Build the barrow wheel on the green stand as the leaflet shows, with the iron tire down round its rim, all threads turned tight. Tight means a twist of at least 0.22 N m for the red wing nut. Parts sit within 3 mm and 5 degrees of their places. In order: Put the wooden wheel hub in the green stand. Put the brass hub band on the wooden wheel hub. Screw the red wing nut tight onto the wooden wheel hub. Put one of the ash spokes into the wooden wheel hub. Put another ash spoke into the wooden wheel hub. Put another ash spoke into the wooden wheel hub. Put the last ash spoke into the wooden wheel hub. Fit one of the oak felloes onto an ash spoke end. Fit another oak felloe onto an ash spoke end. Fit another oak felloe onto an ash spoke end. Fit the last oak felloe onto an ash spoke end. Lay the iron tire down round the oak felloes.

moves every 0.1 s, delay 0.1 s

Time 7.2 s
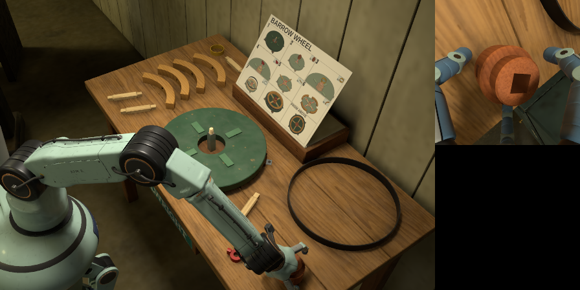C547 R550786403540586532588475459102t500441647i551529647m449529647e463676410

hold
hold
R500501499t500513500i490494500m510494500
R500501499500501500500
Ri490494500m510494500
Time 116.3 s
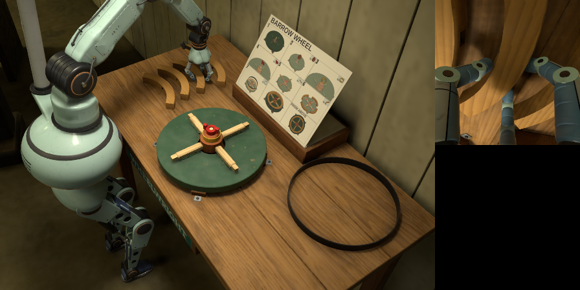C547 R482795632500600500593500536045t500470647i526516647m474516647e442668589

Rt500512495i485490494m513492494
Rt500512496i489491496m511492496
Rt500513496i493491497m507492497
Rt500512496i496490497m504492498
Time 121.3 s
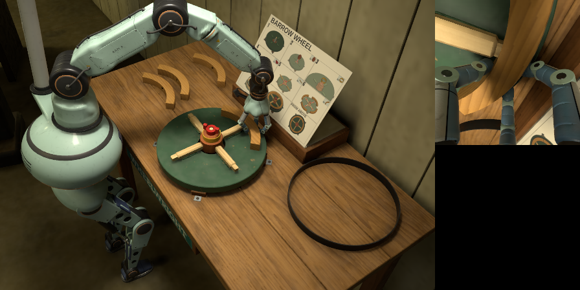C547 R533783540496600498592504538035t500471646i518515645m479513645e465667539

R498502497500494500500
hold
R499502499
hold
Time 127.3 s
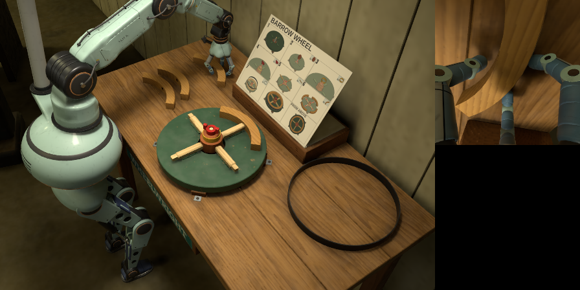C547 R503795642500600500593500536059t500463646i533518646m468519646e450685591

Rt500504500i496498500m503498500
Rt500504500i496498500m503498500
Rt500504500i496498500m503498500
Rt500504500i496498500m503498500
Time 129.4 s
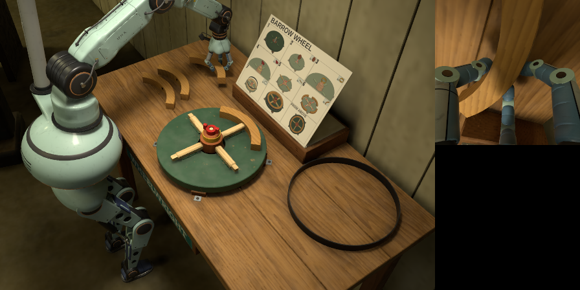C547 R500786637501600500585499552035t500469647i519512645m481513644e447674587

R475484464500477500500i498490498m500492499
R474487460500476501500
R475489460499476501500i499490498m499492499
R476491459499477501500
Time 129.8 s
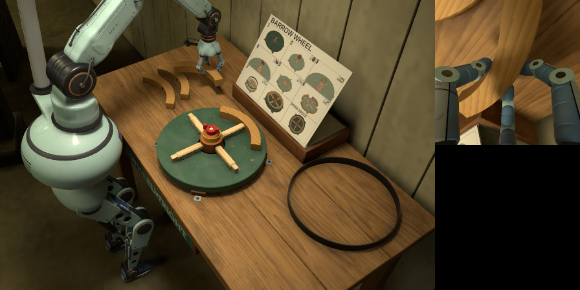C547 R490781622501600501565499576035t500469647i519512645m480512644e443660580

R477492458499476501500
R478492458499476500500
R479493457499477500500
R481494456499477501500
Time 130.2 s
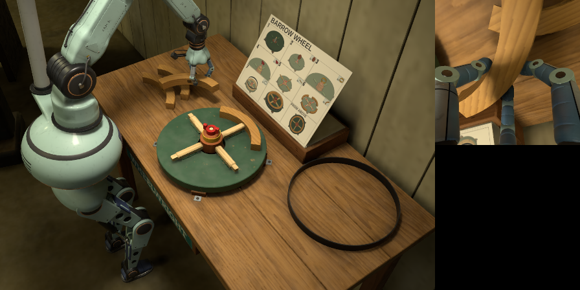C547 R480777604501600501533499594035t500469647i519512645m480512644e437648571

R483495455499476501500
R487496454499476501500
R491497454499477501500
R498500457499477500500
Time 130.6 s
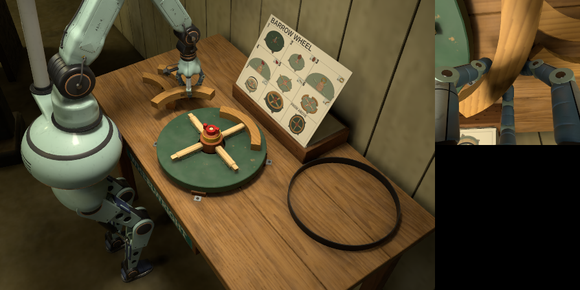C547 R473775584500600501497499600035t500469647i519512645m480512644e432640561

R504504464500477500500
R504510477499482500500
R504513489499488500500t500516494m499492499
R502509496499493500500
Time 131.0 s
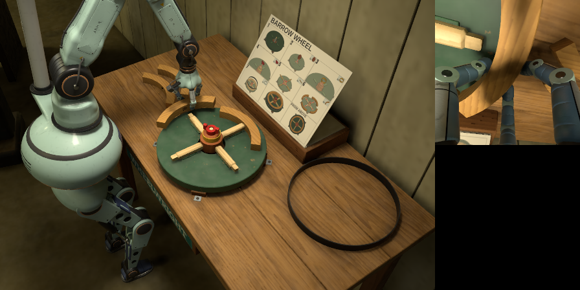C547 R474778570500600501468499595035t500469647i519512645m480512644e434639554

hold
hold
hold
R503503499
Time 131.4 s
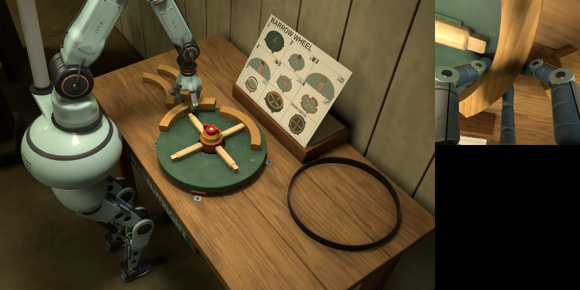C547 R474780570500600501464500593035t500469647i519512645m480512644e436640555

R506506498
R506505497500499500500
R504503496
R503501495
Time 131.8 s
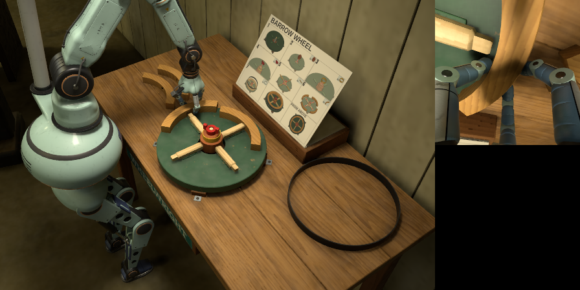C547 R476782569500600501463500593035t500469647i519512645m480512645e438642555

R504501494
R504500492
R503500491
R503500491500499500500
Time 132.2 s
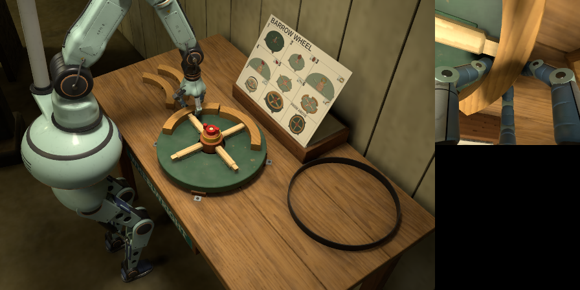C547 R478782566500600501463500593035t500469647i519512645m480512645e439642554

R503500491
hold
hold
R500500500
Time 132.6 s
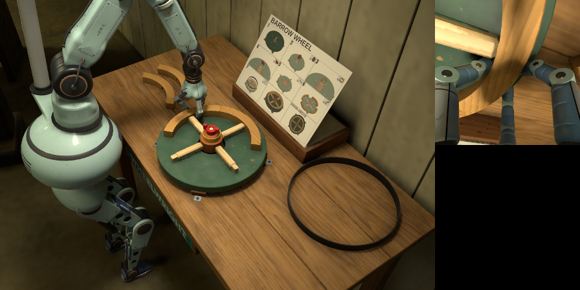C547 R479782563500600500462500593035t500469647i519512645m480512645e440642552

hold
Rt500512496i499493499m501496499
Rt500504499i500497500m500498500
Rt500499500i501500500m499500500
Rt500497500i503501500m497501500
Rt500495500i505502500m495502500
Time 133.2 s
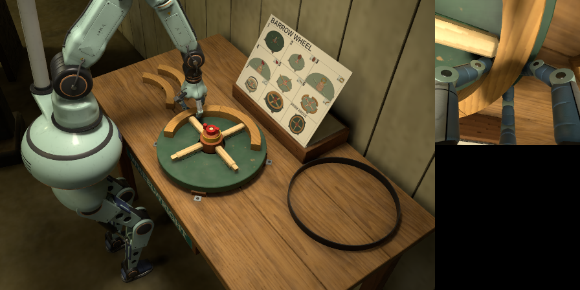C547 R479782563500600500462500593039t500467647i520514646m479514645e440642552

Rt500494499i511504500m491504500
Rt500497499i510504501m492504501
Rt500500499i507503501
Rt500502500
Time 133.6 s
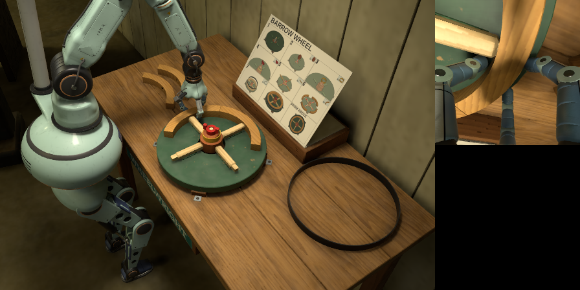C547 R479782563500600500462500593054t500462646i529517646m471517646e440642552

hold
hold
hold
R500489500501499497500t500497500i503502500m496502500
R499478503502497493500
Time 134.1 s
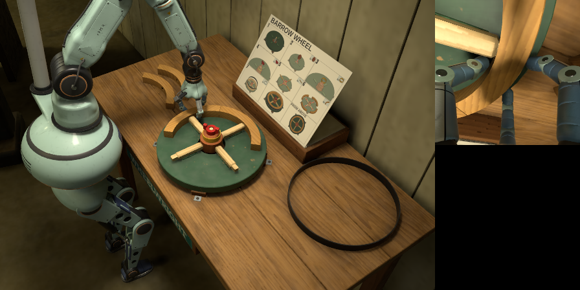C547 R479782563501600501462500593055t500464647i531518646m470518646e440642552

R493478518503492491500
R487485534503486490500
R483491543504483489500i501500500
R481495547505482489500
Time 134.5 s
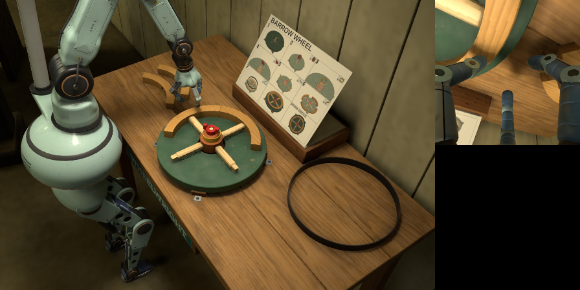C547 R475773573515599506448502586062t500461647i533520647m466520646e429635552

R478497546507481489500
R475499546508481489500
R472500546505481493500
R469501546501481499500
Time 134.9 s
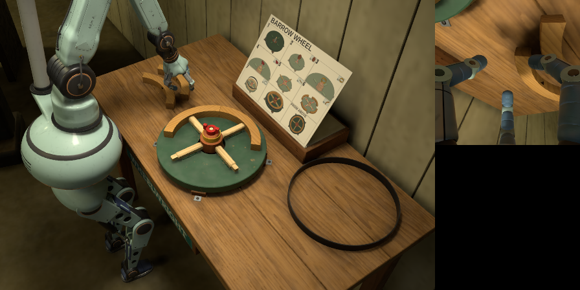C547 R466772593526594521427505568062t500461647i534519647m466520646e423634557

R466503545496481505500
R465504543491481509500
R465505540488481509500
R467507534486482509500
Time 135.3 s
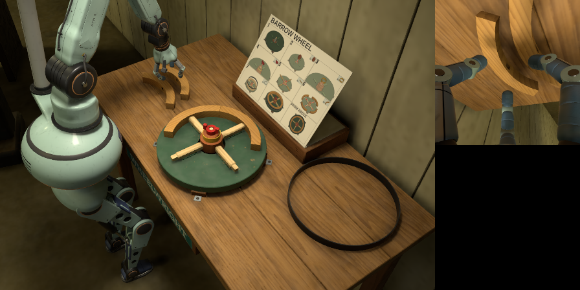C547 R452774612513597518410504544062t500461647i534519647m466520646e419635566

R476510524486486508500
R484511515488490507500
R492507507493495504500
R498502502
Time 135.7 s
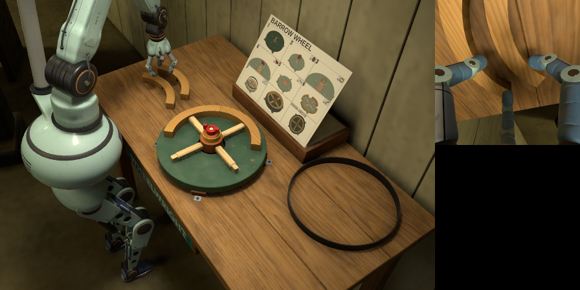C547 R442778621500600500403500526062t500461647i534519647m466520646e419642579

hold
hold
R502514500
R503527500500501500500
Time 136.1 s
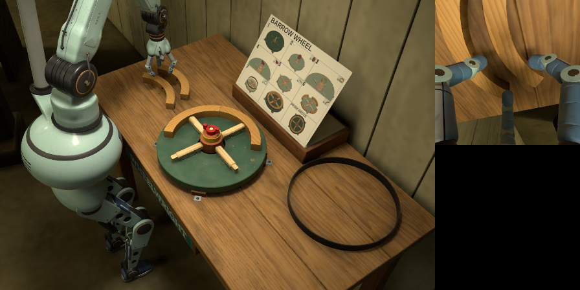C547 R442780621500600500403500526062t500461647i534519647m466520646e420644580

R503529500
R501525500
R500523499
R500520500
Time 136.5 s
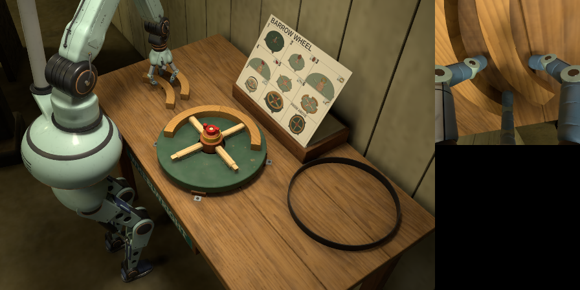C547 R443791621500600500404500526062t500461647i534519647m466520646e424649585

R500511500
R500503500
hold
hold
